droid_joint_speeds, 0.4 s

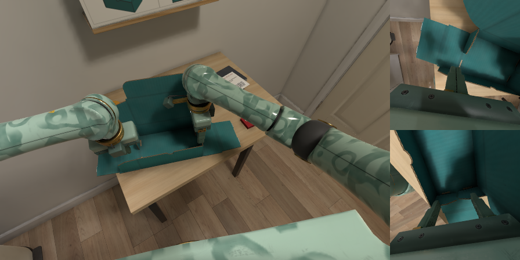R joints 50 16 -56 86 90 -126 5, 469 -87 77, 0 1 -100, 100 4 0, 71. L joints 69 38 -88 112 86 -99 115, 423 141 96, 18 -1 -98, 15 -99 3, 0. Torso joints 390. Base. Head -10 55. Camera 116 -12 596, 56 -10 -82, -18 -98 0

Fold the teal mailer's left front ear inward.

[0.00, 0.00, 0.00, 0.00, 0.00, 0.00, 0.00, 0.37, -0.17, 0.11, -0.08, 0.01, 0.13, 0.07, -0.34, 0.95, 0.000, 0.000, 0.000, 0.000, 0.00, 0.00]
